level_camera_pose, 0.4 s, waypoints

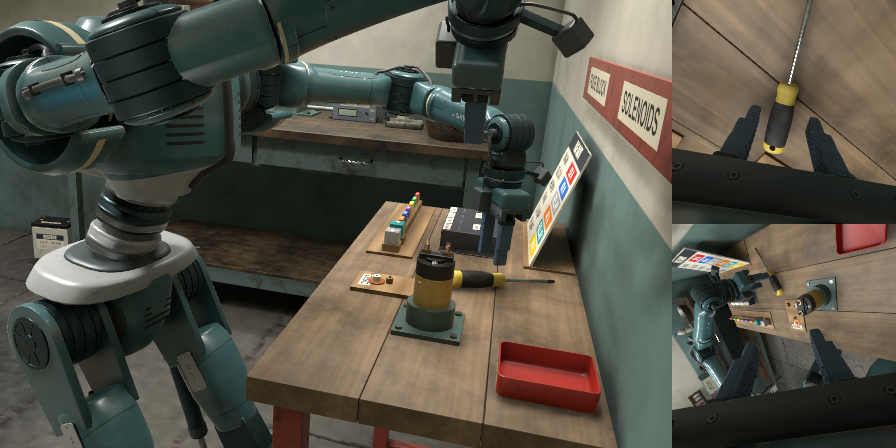R 164 85 729, 17 74 65, -19 67 -72, 55. L 294 363 1058, -1 100 1, 21 1 -98, 50. Base. Camera 428, 2 30 96, 100 -6 0
R541521432517574565481567428055 L573591514499600501521501402050 B500500500

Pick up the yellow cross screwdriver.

L573592515500600501521501402050
